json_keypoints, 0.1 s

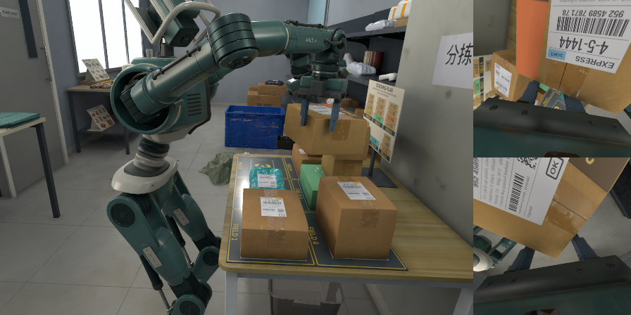R 495 -134 1119, -3 -4 -100, 90 -44 -1, 69. L 495 95 1114, 33 17 -93, -88 -31 -37, 44. Base. Camera 409 -968 1307, -15 93 -34, 99 16 3
{"right": {"points": [498.9, -129.2, 1239.1, 455.4, -114.7, 1119.5, 535.5, -154.1, 1118.9]}, "left": {"points": [455.6, 73.7, 1225.6, 467.1, 84.6, 1102.5, 523.1, 104.4, 1126.0]}, "base": [0.0, 0.0, 0.000]}

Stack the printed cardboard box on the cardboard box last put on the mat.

{"right": {"points": [522.0, -124.3, 1209.2, 482.5, -107.8, 1089.5, 556.8, -146.9, 1089.0]}, "left": {"points": [493.1, 66.1, 1195.5, 506.2, 74.7, 1072.3, 562.9, 92.5, 1096.2]}, "base": [0.0, 0.2, 0.000]}
